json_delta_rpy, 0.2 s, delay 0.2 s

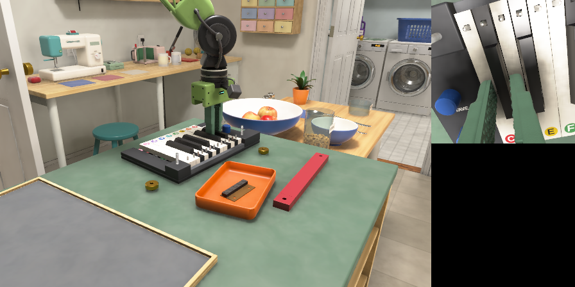R 853 216 869, 0 0 -100, -58 -81 0, 16. Camera 910 -559 1158, -6 93 -37, 100 7 1

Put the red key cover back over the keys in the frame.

{"arm": {"position": {"x": 0.0, "y": 0.0, "z": 4.5}, "grip": 0.24}}
